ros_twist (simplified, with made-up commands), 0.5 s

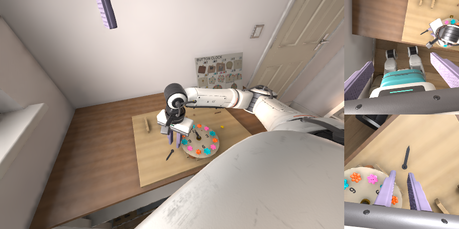R 356 -229 84, -1 -1 -100, 91 41 -1, 27. L 340 -29 531, 0 0 -100, 0 -100 0, 128. Base. Camera 136 -49 543, 57 -43 -70, -60 -80 0

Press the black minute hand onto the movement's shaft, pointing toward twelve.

right_twist: {linear: {x: 0.004, y: 0.015, z: -0.027}, angular: {x: 0.01, y: 0.00, z: -0.08}}
right_gripper: {position: 0.027}
left_twist: {linear: {x: 0.000, y: 0.000, z: 0.000}, angular: {x: 0.00, y: 0.00, z: 0.00}}
left_gripper: {position: 0.128}
cmd_vel: {linear: {x: 0.000, y: 0.000}, angular: {z: 0.000}}
